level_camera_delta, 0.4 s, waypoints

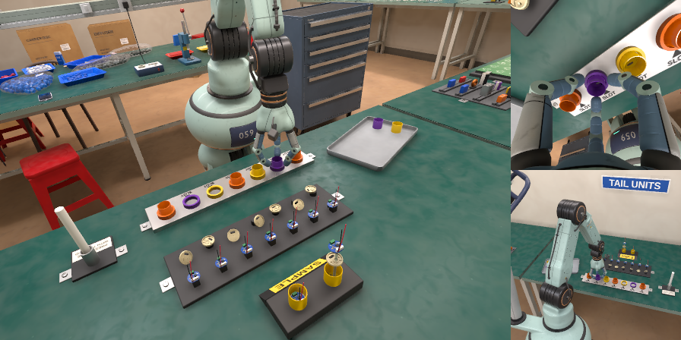R 21 398 615, 0 100 0, -81 0 58, 38, tips 0 -27 147, 24 13 147, -23 14 146. Base. Camera 439, -5 57 82, 100 9 0

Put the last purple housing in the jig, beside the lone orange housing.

R518477511500500500499t500500500i500499500m501500500 B500500500
